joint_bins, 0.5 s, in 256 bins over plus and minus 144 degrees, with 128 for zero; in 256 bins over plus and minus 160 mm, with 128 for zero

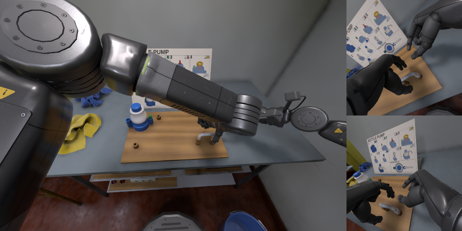R joints 107 84 -106 119 -63 24 -146, 467 -227 114, 0 82 -57, 100 1 0, 13, tips 15 27 124, 15 67 126, 7 44 74, -10 40 66, -21 39 60. L joints 128 -13 -108 95 82 -74 110, 420 -165 90, -1 -1 -100, -100 -1 1, 57, tips 15 -9 125, 24 -82 125, 6 -81 125, -10 -40 66, -21 -39 60. Torso joints 196. Base. Head -3 37. Camera 151 -7 462, 70 -4 -71, -5 -100 0

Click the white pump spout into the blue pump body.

128 128 128 128 128 128 128 33 128 128 128 128 128 128 128 128 128 128 128 128 128 128 128 125 128 130 128 125 125 128 108 128 123 128 128 134 128 128 134 128 128 128 128 128 128 128 128 128 128 128 128 128
